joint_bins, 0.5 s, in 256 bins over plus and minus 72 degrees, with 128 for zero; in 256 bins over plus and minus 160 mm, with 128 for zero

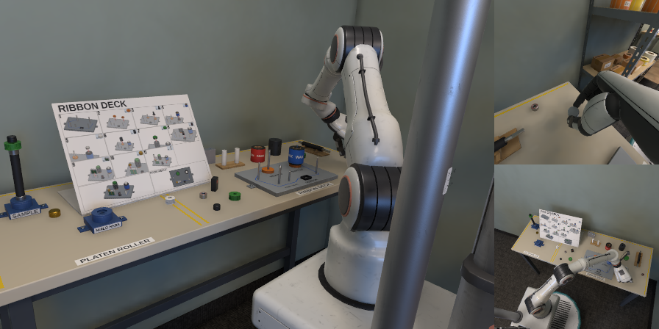R joints 44 40 78 -72 69 124, 478 -633 63, 24 -41 -88, -86 -51 0, 11, tips 22 44 176, 22 91 178, 9 63 90, -14 59 80, -31 59 73. Torso joints 428. Base. Camera -204 604 450, 67 -68 -32, -70 -71 5

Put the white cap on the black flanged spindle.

113 119 132 127 146 127 0 128 128 128 128 128 128 128 128 128 128 129 127 128 128 128 128 128 128 128
